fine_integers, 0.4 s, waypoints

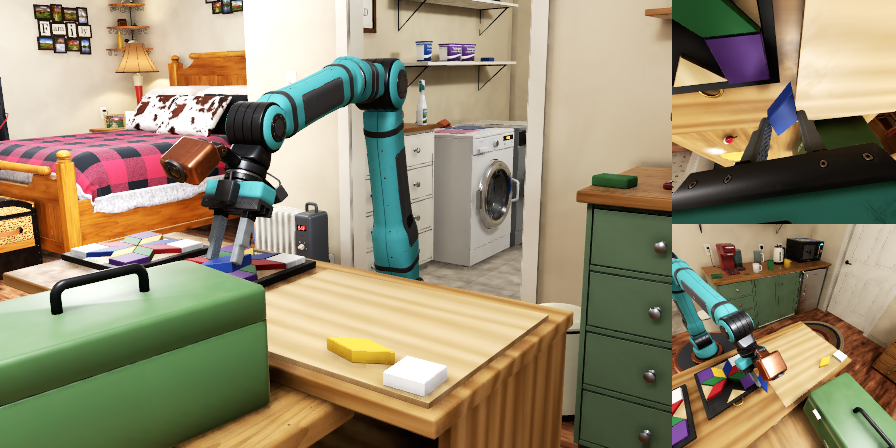R 784 303 968, 45 18 -88, -36 93 1, 37. Camera 1343 1218 1250, -64 -74 -22, -75 66 -2
78428,30306,96760,-4776,26033,1317,3684

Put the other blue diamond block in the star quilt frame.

74760,20095,96131,-3338,26209,836,2707
